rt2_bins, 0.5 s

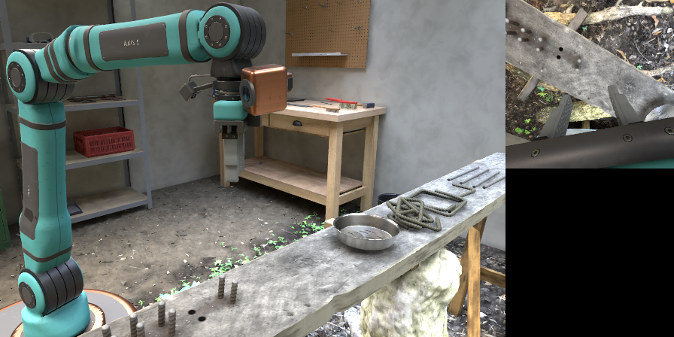R 640 -304 234, -1 0 -100, 6 100 0, 54. Camera 716 -947 419, -7 96 -27, 100 7 -1

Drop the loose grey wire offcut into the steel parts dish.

0 194 188 99 129 127 122 213
